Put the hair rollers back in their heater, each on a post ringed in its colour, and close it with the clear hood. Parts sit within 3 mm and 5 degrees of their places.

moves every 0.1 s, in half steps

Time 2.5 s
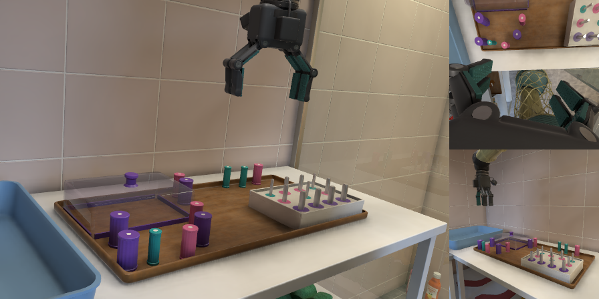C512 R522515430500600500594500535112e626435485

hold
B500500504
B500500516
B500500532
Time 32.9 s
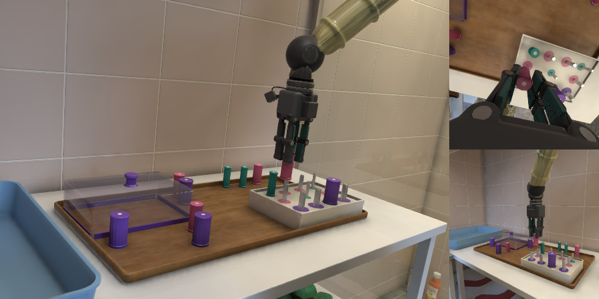C512 R547552495499600500577500563026e635412494

R511518515
R502510504
hold
hold
R498500498
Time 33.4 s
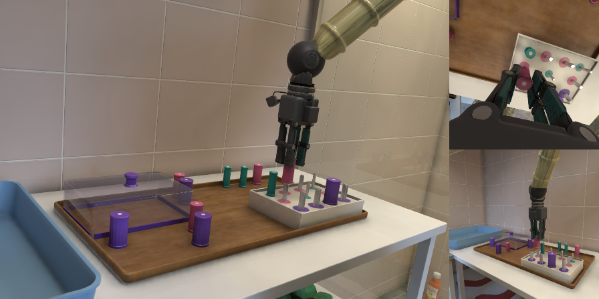C512 R548554496500600501577500563026e635413495

hold
hold
hold
R500500498
R500504498
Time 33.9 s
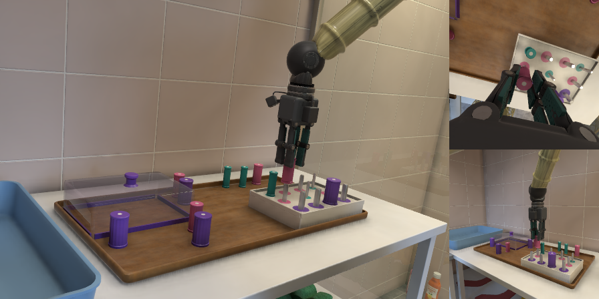C512 R548554496500600501577500563026e635414495

R500508498
R500510500
R502510500
R502510500
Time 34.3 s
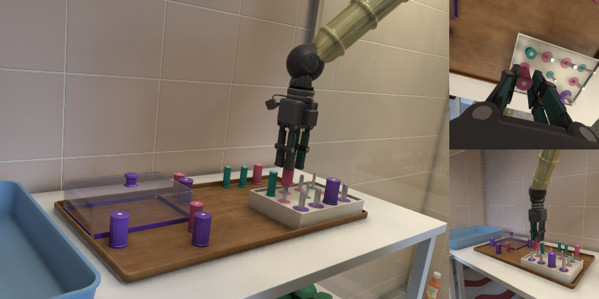C512 R548556496500600501577500563026e634414495

R500508500
hold
hold
hold
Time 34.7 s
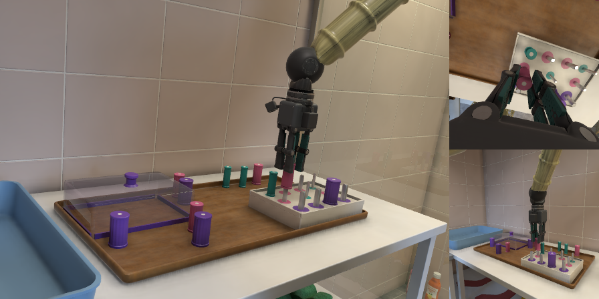C512 R548557496500600501577500563026e633415496

R500510498
R500522498
R500530500e478508502
R500532500
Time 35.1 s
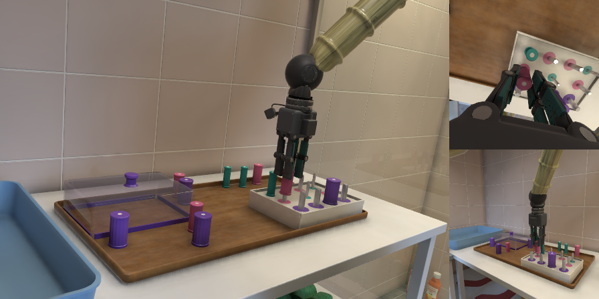C512 R548563496500600501577500564026e631416496

R500528498
R500520498
R500512500
R500506500500500500510
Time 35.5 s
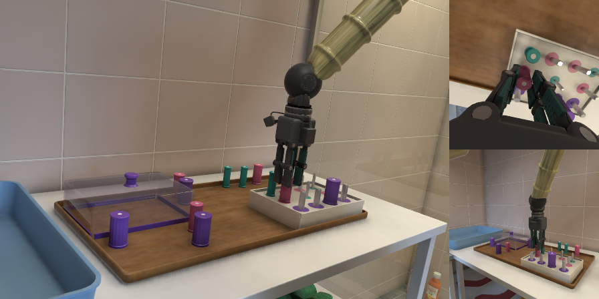C512 R548566496500600501577500563026e628418497

R500502498500500500509
R500500498
hold
R498496500
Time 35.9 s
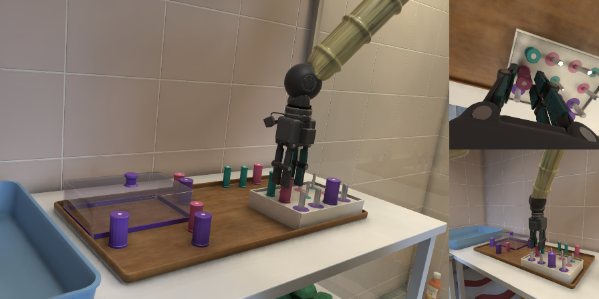C512 R548567496500600501577500564035e627419497

R498480500
R498464498
R493450491e517476485
R479446484e506474480
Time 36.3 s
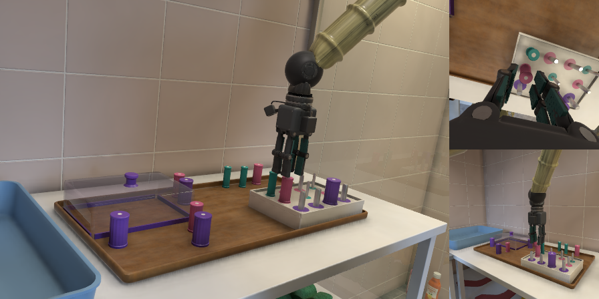C512 R547558495499600501577500564035e631415496

R451460466e474482480
R426480449500500500511e438492476
R415494442e418498475
R411500438e414504474
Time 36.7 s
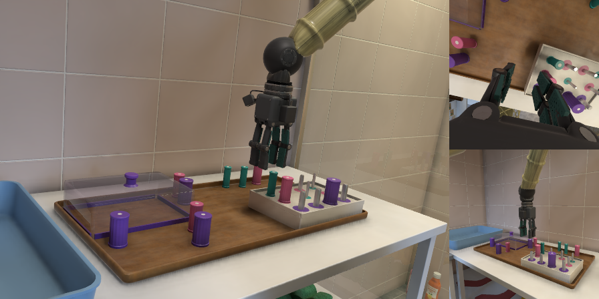C512 R531554484500600501577499564046e620413491

R413500436e416508473
R413500438e418510471
R411500438e420510469
R413500438e423514467
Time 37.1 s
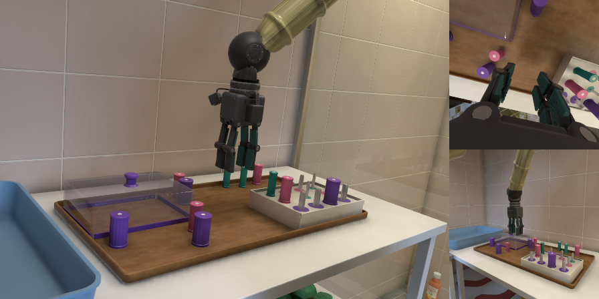C512 R512554471500600501577499563046e601415484

R413500438e425516465
R411500436e425518463
R411500438e427520463
R415500440e431522462
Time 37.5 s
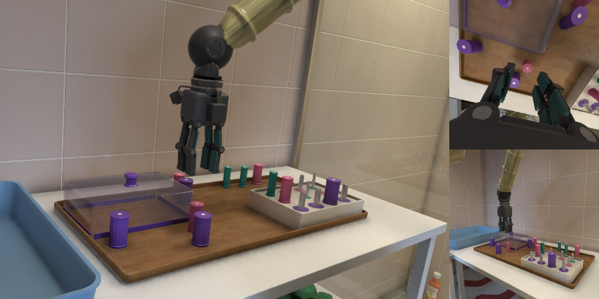C512 R493554457500600501577499563046e584418476

R415502440e431524462
R413504438e431528460
R415510440e429532458
R417516440e431538458
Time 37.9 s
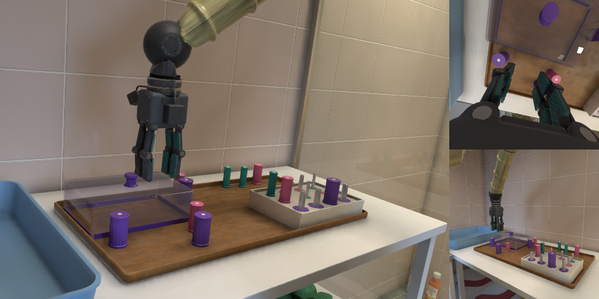C512 R474556444500600501577499563046e569425466

R424526447e435542460
R438536456e443544467
R460540472e458538478
R479540486e473528488
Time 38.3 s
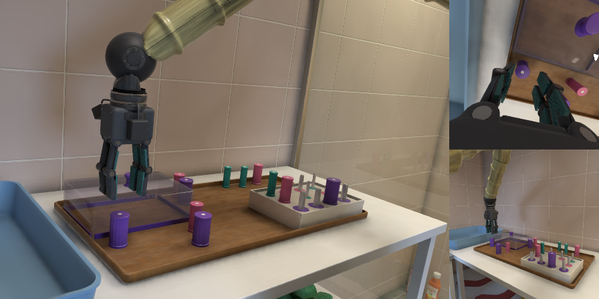C512 R462564436500600501577499563046e556434459

R494528495
R500514500
R500504500
hold
R500500500
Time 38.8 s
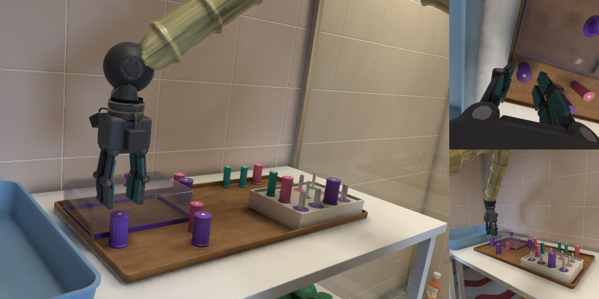C512 R461567435500600501577500564046e554436459

hold
R502502500
R502512500
R500526500
R500536500
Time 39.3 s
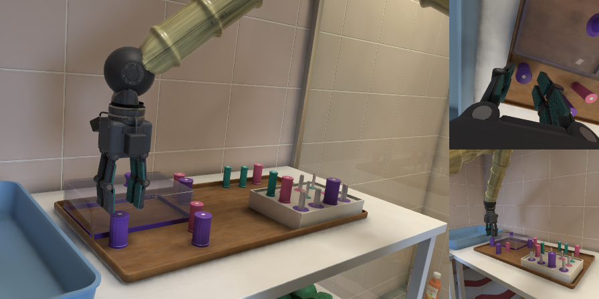C512 R462570435499600501577500564046e554438459

R500540500e486520497
R500530500
R500518498
hold
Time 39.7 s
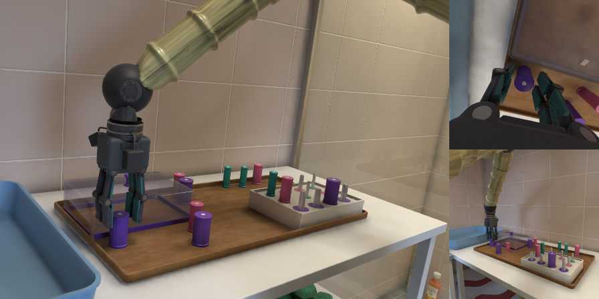C512 R462576435500600501577500563046e551442459

R502502500
hold
R500500500500500500478
hold
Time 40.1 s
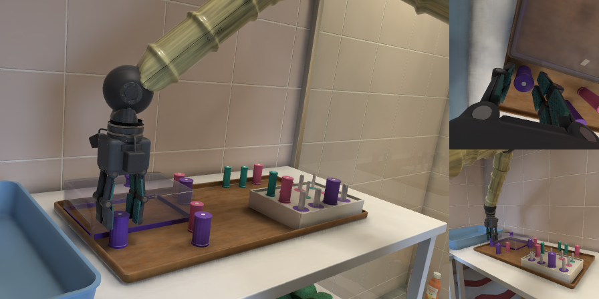C512 R462577435500600501577500563044e551442459

hold
hold
R502490500
R502472500
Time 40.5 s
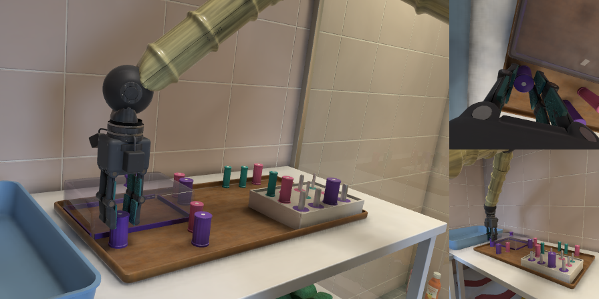C512 R462576435500600501577500563033e551442459

R510450505e522466504
R521428510e536450507
R538418519e553440517
R558424529e566438526
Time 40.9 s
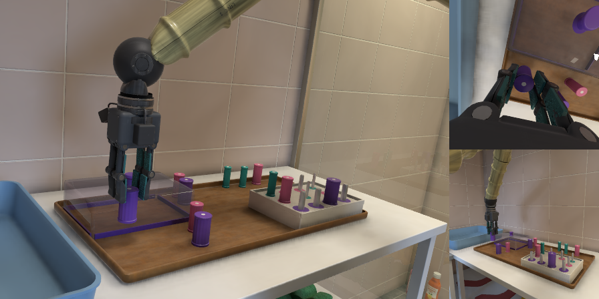C512 R466562438499600501577500563033e559431461

R573438539e571442532
R583456543e573448537
R588470548e575456539
R594482550e575462537
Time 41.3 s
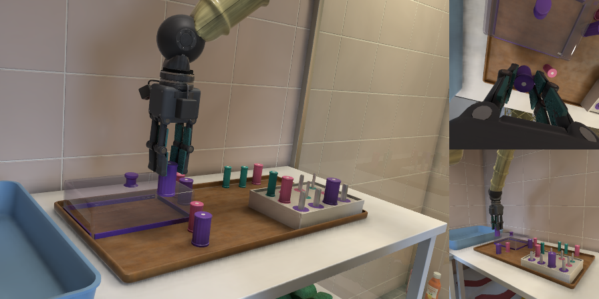C512 R484552447499600501577500563033e576419468

R596490551e575468537
R594494550e573474535
R594498550e573476533
R594500548e573480533
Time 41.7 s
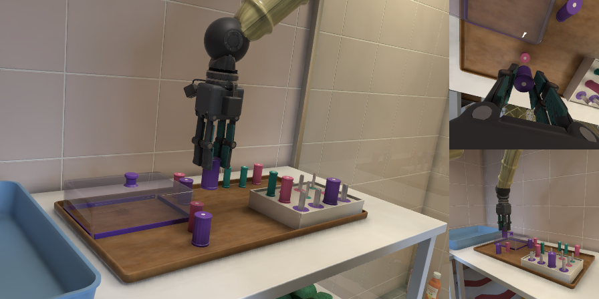C512 R504550458499600501577500564033e593413476

R594500550e576482531
R594500550e578484529
R594500548e580486527
R594500548e580488525
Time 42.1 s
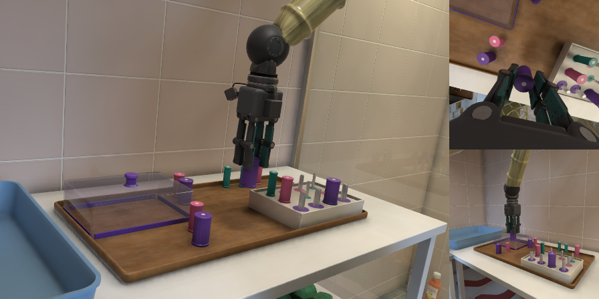C512 R525550469499600501577501564033e610409483

R592500548e582490523
R592500550e584492521
R590500548e583496519
R583502543e577498517
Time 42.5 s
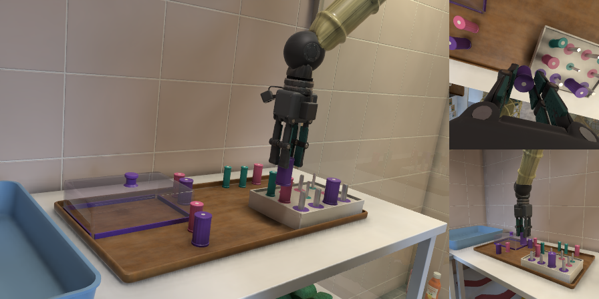C512 R545550479499600500577501564033e630407488

R567508536e557502513
R546514524
R527516514
R510514505
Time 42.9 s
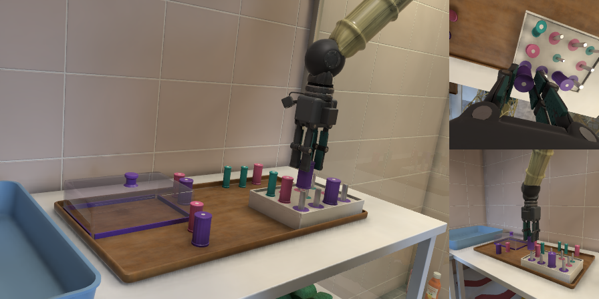C512 R556553485499600500577500564033e639408491

R500508500
hold
R500500500
hold
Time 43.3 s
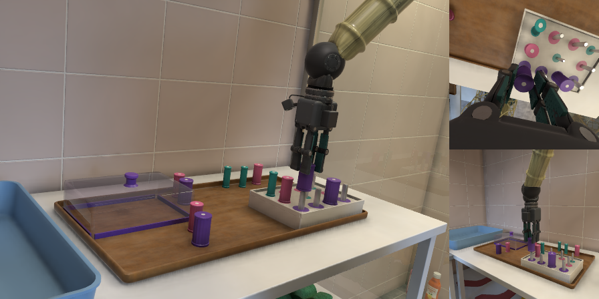C512 R556554485500600501577500564033e638408491

hold
hold
R498504500
R498508500
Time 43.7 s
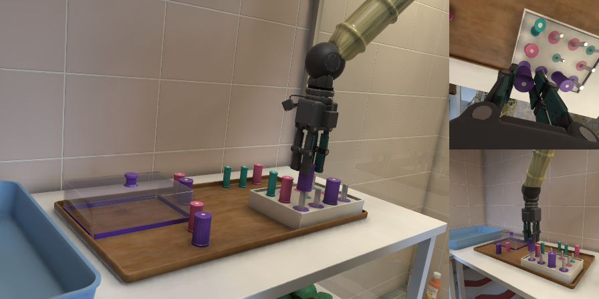C512 R556555486499600501577500564033e638409491

R500510500
R502510500
R502510500
R500506498
